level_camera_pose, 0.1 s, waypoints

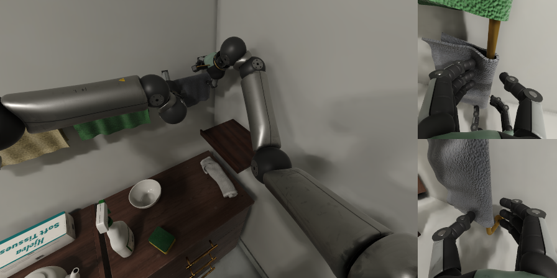R -12 281 714, -36 58 73, -31 -81 49, 45, tips 0 -32 145, 23 31 147, 0 31 147, -23 31 147. L -155 288 618, -25 15 96, -9 -99 13, 45, tips 0 32 145, 23 -30 146, 0 -30 147, -23 -30 147. Base. Head -8 42. Camera 808, 0 67 74, 100 0 0
R497570428464558573469419549045t500500500i500500500m500500500r500500500 L461572404475515596491401513045t500500500i500500500m500500500r500500500 B500500500 E500500

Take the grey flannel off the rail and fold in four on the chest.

R497570428465557574469418548040t500503500i500497500m500497500r500497500 L461572405476516596490401514040t500497500i500503500m500503500r500503500
